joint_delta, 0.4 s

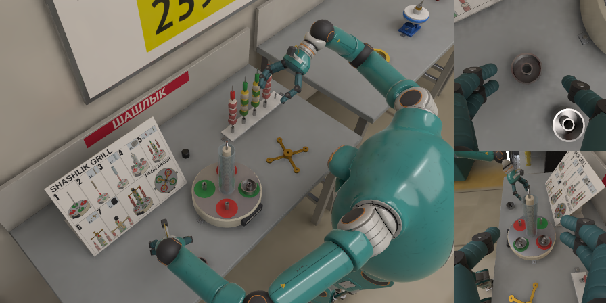R joints 68 57 -16 117 -80 72 -93, 438 -59 420, 25 82 -52, 96 -29 1, 74, tips 0 -46 146, 12 44 147, -12 46 146. L joints 48 80 -48 82 -73 52 -132, 536 415 85, 36 -37 -86, -71 -70 1, 79, tips 0 49 146, 12 -48 147, -12 -48 147. Torso joints 473. Base. Camera 91 804 1334, 31 -51 -80, -86 -51 0

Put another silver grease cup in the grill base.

R511501537453559518449501t500500500i500500500m500501500 L498498495501487491514501t500500500i500500500m500500500 B500500500
